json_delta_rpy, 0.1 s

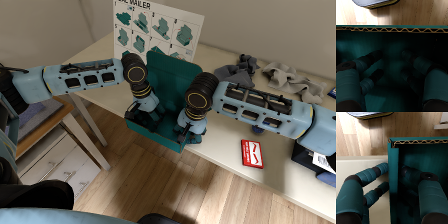R 410 61 810, 2 7 -100, 15 99 8, 4, tips 19 -11 129, 19 9 130, -19 9 130, -19 -11 129. L 432 201 802, -3 -19 -98, 16 97 -19, 30, tips 19 23 131, 19 -23 131, -19 -23 131, -19 23 131. Base. Head 20 52. Camera 118 25 1304, 58 21 -79, 34 -94 0

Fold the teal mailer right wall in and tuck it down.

{"right": {"grip": 0.00, "index": {"index_x": 0.0, "index_y": 0.6, "index_z": 1.0}, "middle": {"middle_x": 0.0, "middle_y": 1.0, "middle_z": 0.9}, "ring": {"ring_x": 0.0, "ring_y": -1.0, "ring_z": 1.1}}, "left": {"grip": 0.37}}
